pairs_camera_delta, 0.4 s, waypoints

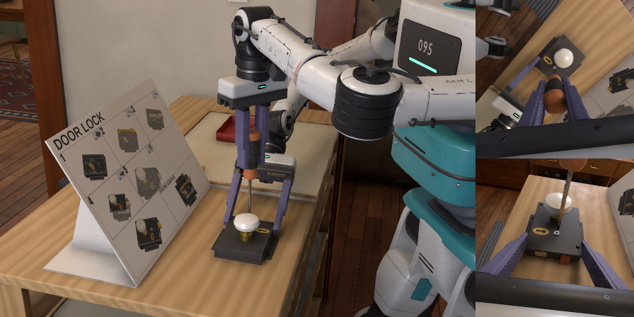R 30 135 1145, -23 84 -49, -96 -13 24, 95. L 26 2 1060, -2 91 40, -81 23 -55, 29. Base. Camera 610, 2 -91 -40

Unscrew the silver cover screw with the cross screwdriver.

R: position x=+0 y=+0 z=+0 rotation rx=+0.1 ry=+0.1 rz=+0.1 grip=-10 | L: position x=-1 y=+0 z=+0 rotation rx=-1.1 ry=+48.8 rz=+21.5 grip=-27 | base forward=+0 left=+0 turn_left=-0.1
